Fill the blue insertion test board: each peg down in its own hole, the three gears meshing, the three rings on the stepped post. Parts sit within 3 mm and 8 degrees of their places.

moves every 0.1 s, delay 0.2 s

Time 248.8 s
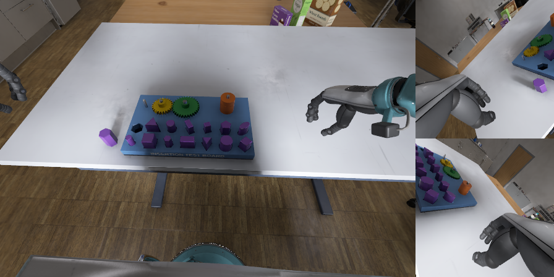C557 R569584315500600500466500594030t515524625i521569625m504570625e630531241 L392565316500600500484500401020t515471624i521436625m504435626e361530227

R558499507500510500500
R558499508500510500500
R558500508500511499500
R558500508500511499500
R558500508501511500500
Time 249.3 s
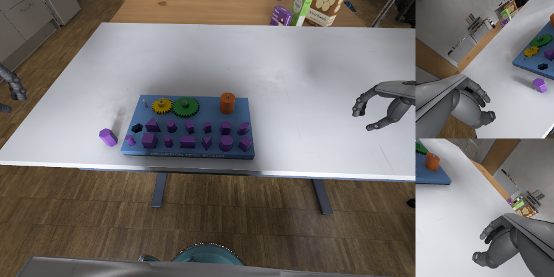C557 R600583319500600500484500599030t515524625i521569625m504570625e632533228 L392565316500600500484500401020t515471624i521436625m504435626e361530227

R558500508501511500500
R558500508500511499500
R558499508500510499500
R558500508500510499500
R558500508500511500500
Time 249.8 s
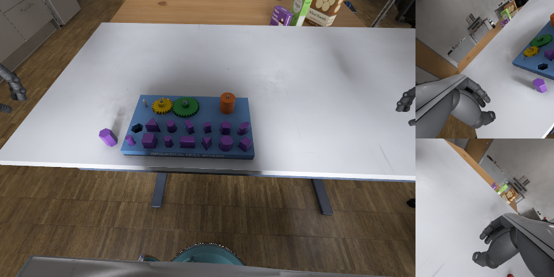C557 R631583323500600500504500600030t515524625i521569625m504570625e632533227 L392565316500600500484500401020t515471624i521436625m504435626e361530227

R557501508500511500500e498496520
R557502508500511499500e496494526
R552507507501510499500
R542517506500508499500
R528522504500505499500
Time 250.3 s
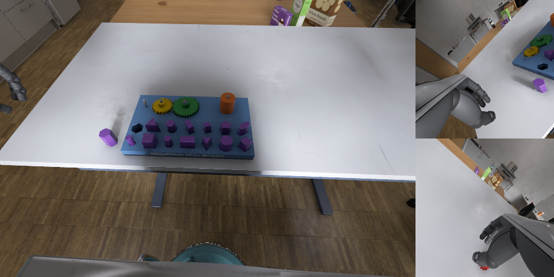C557 R661584327499600500523501597030t515524625i521569625m504570625e631532237 L392565316500600500484500401020t515471624i521436625m504435626e361530227

R514519503
R505513501500501499500
hold
R500502501
hold
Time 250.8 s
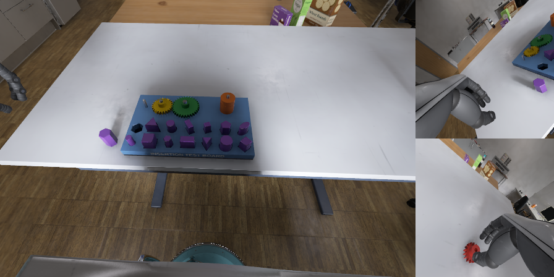C557 R674592328500600500530500595030t515524625i521569625m504570625e628534247 L392565316500600500484500401020t515471624i521436625m504435626e361530226

hold
R499506499
R499511498501500500500t500503500i500498500m500497500
R499514498t500505500i500495500m500495500
R500513499t500505500m500495500
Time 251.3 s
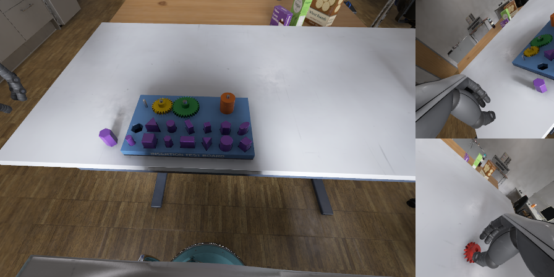C557 R674593328500600500531500595030t515524625i521569625m504570625e628535247 L392565316500600500484500401020t515471624i521436625m504435626e361530227

R500508500t500505500i500495500m500495500
R500503500t500505500i500495500m500495500
R500501500m500496500
Rt500506498i499496499m500498499
Rt501513496i499492497m500497498
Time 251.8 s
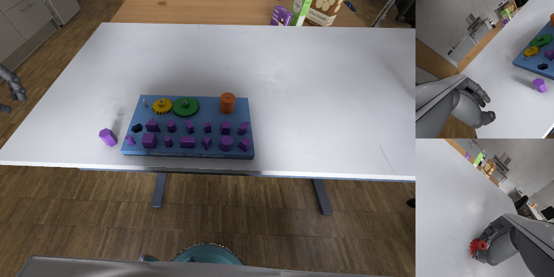C557 R674598328500600501531499595019t515529625i522564626m504563626e628536247 L392565316500600500484500401020t515471624i521436625m504435626e361530227

Rt501515494i499491496m500496497
R500501500t501514495
R498494500t501515495i499490497m501495498
R496482500500499500500t502516495i499490497
R488470501500498500500t502517494i499489496m501494498
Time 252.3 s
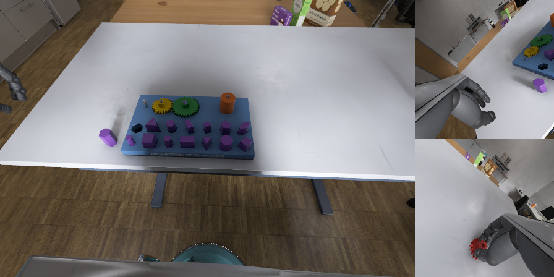C557 R674598328500600501531499595015t515532624i521562625m504562625e628536247 L392565316500600500484500401020t515471624i521436625m504435626e361530227

R476462502500497500500
R463461502500495500500
R454466502500494500500
R449474503500493501500
R445482504499492501500
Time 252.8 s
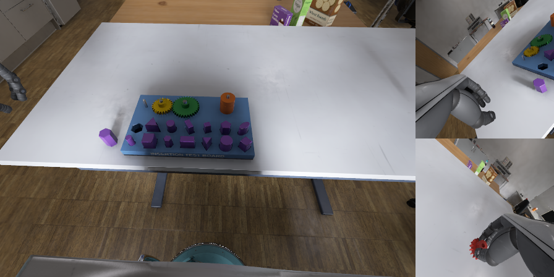C557 R664584328501600501526499596015t516532624i521562625m504562625e630532239 L392565316500600500484500401020t515471624i521436625m504435626e361530227

R443489503499492501500
R442495503500492500500
R442499503500492500500e500496501 Le501500500
R442500504500492501500
R441499504500492501500
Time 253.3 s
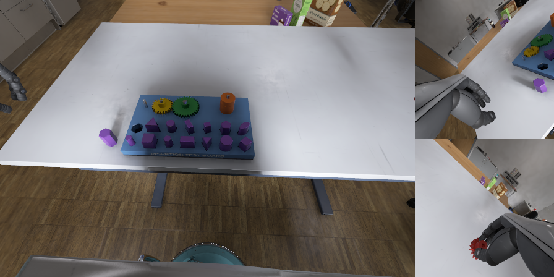C557 R636575330501600501513499599015t516532624i521562625m504562625e631531234 L392565316500600500484500401020t515471624i521436625m504435626e361530227

R441501503499492501500
R442500503500492501500
R442500504500492501500e495493521
R442500504500492500500t500516495e493491524
R442500504500492500500e491490526
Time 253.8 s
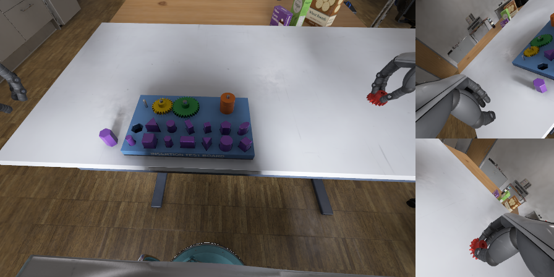C557 R605575332500600501499499600015t516532624i521562625m504562625e630529239 L392565316500600500484500401020t515471624i521436625m504435626e361530227

R441500503500492500500
R441500503500492501500
R442500503500492501500
R442500503500492500500e480492535
R442500503500492500500e477489535
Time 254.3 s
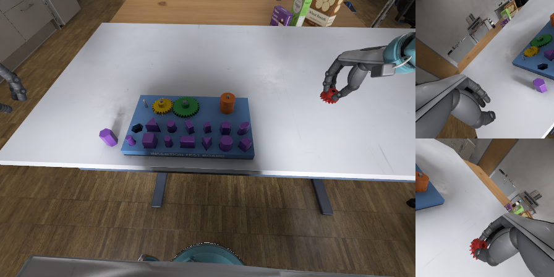C557 R574575334500600501485499599015t515532624i521562625m504562625e625525254 L392565316500600500484500401020t515471624i521436625m504435626e360530227

R442500504500492500500
R442499504500492501500
R442500503500492501500
R441500503500492501500e465494532
R441500503500492500500e460492531
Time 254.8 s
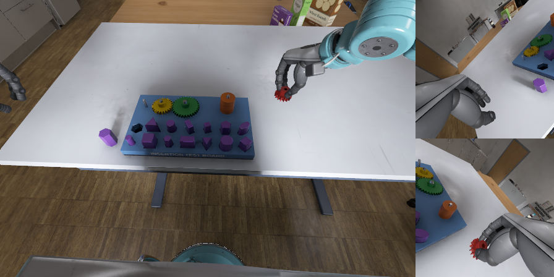C557 R544575336500600500471500596015t515532624i521562625m504562625e612521272 L392564316500600500484500401020t515471624i521436625m504435626e361530227

R442500503501492500500
R442500504501492500500
R442500504500492501500
R442500503500492501500e453500520
R442500503501492501500e453499516
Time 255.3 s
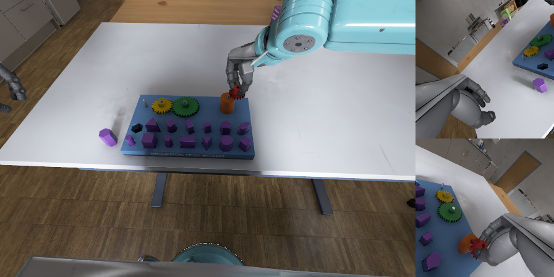C557 R513575338501600500457500590015t515532624i521562625m504562625e591518288 L392564316500600500484500401020t515471624i521436625m504435626e360530227

R442500503501492500500e451501513
R442500503500492500500e449504510
R442502503500492500500e448507507
R442503504501492501500
R443506504501492501500e447520501
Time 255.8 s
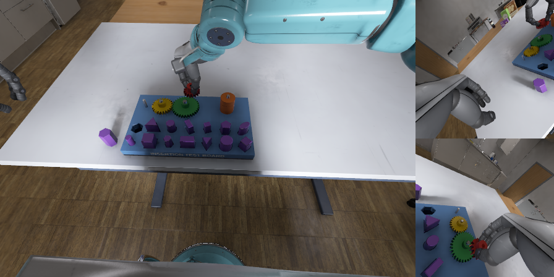C557 R483575340500600500445501583015t515532624i521562625m504562625e565519297 L392564316500600500484500401020t515471624i521436625m504435626e361530227

R447508503501493500500e449521496
R455511502501494500500
R467511502501495501500
R481511502
R491508502
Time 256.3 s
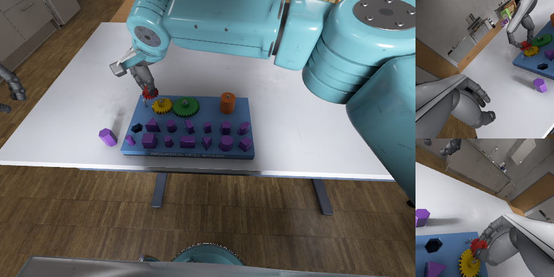C557 R454578341501600500434500575015t515532624i521562625m504562625e538527296 L392564316500600500484500401020t515471624i521436625m504435626e361530227

hold
hold
hold
Rt502517495i500489497m500494498
hold
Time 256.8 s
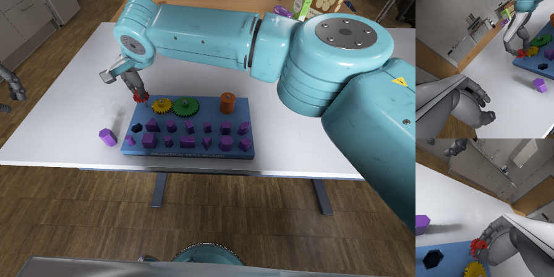C557 R449582342500600500432499574015t515532624i521562625m504562625e532530295 L392564316500600500484500401020t515471624i521436625m504435626e361530227

R500500501
hold
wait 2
R501501500t501515495i499490497
R502503501
R502503501e502506501
